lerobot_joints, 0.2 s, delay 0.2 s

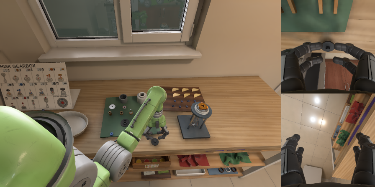R joints 30 0 93 25 108 162 27, 474 -426 185, 0 0 -100, 64 77 0, 126, tips 18 -74 147, 18 74 147, -18 74 147, -18 -74 147. L joints -4 -18 79 42 86 -164 -156, 433 125 39, -27 -16 -95, 51 -86 0, 22, tips 18 19 131, 18 -19 131, -18 -19 131, -18 19 131. Torso joints 705. Base. Head 28 46. Camera 105 37 713, 61 33 -72, 47 -88 0
{"right_j1.pos": 30.2, "right_j2.pos": -0.3, "right_j3.pos": 93.2, "right_j4.pos": 24.8, "right_j5.pos": 107.5, "right_j6.pos": 162.1, "right_j7.pos": 27.1, "right_grip.pos": 100, "right_thumb_x.pos": 18.4, "right_thumb_y.pos": -73.8, "right_thumb_z.pos": 146.7, "right_index_x.pos": 18.4, "right_index_y.pos": 73.7, "right_index_z.pos": 146.7, "right_middle_x.pos": -18.4, "right_middle_y.pos": 73.7, "right_middle_z.pos": 146.7, "right_ring_x.pos": -18.4, "right_ring_y.pos": -73.7, "right_ring_z.pos": 146.7, "left_j1.pos": -4.3, "left_j2.pos": -17.6, "left_j3.pos": 79.0, "left_j4.pos": 42.4, "left_j5.pos": 86.1, "left_j6.pos": -164.1, "left_j7.pos": -156.3, "left_grip.pos": 18, "left_thumb_x.pos": 18.3, "left_thumb_y.pos": 19.2, "left_thumb_z.pos": 130.7, "left_index_x.pos": 18.4, "left_index_y.pos": -19.2, "left_index_z.pos": 130.8, "left_middle_x.pos": -18.4, "left_middle_y.pos": -19.0, "left_middle_z.pos": 130.8, "left_ring_x.pos": -18.4, "left_ring_y.pos": 19.0, "left_ring_z.pos": 130.5, "t1.pos": 704.9, "forward.pos": 0.0, "left.pos": 0.0, "turn_left.pos": 0.0, "pan.pos": 28.0, "tilt.pos": 45.8}

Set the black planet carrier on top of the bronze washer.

{"right_j1.pos": 30.2, "right_j2.pos": -0.2, "right_j3.pos": 93.2, "right_j4.pos": 24.8, "right_j5.pos": 107.5, "right_j6.pos": 162.1, "right_j7.pos": 27.1, "right_grip.pos": 100, "right_thumb_x.pos": 18.4, "right_thumb_y.pos": -73.8, "right_thumb_z.pos": 146.7, "right_index_x.pos": 18.4, "right_index_y.pos": 73.6, "right_index_z.pos": 146.7, "right_middle_x.pos": -18.4, "right_middle_y.pos": 73.6, "right_middle_z.pos": 146.7, "right_ring_x.pos": -18.4, "right_ring_y.pos": -73.6, "right_ring_z.pos": 146.7, "left_j1.pos": -4.3, "left_j2.pos": -17.5, "left_j3.pos": 78.3, "left_j4.pos": 42.8, "left_j5.pos": 85.9, "left_j6.pos": -163.9, "left_j7.pos": -156.5, "left_grip.pos": 18, "left_thumb_x.pos": 18.4, "left_thumb_y.pos": 19.8, "left_thumb_z.pos": 130.6, "left_index_x.pos": 18.4, "left_index_y.pos": -19.3, "left_index_z.pos": 130.7, "left_middle_x.pos": -18.4, "left_middle_y.pos": -19.5, "left_middle_z.pos": 130.9, "left_ring_x.pos": -18.4, "left_ring_y.pos": 19.2, "left_ring_z.pos": 131.0, "t1.pos": 704.9, "forward.pos": 0.0, "left.pos": 0.0, "turn_left.pos": 0.0, "pan.pos": 28.0, "tilt.pos": 45.8}
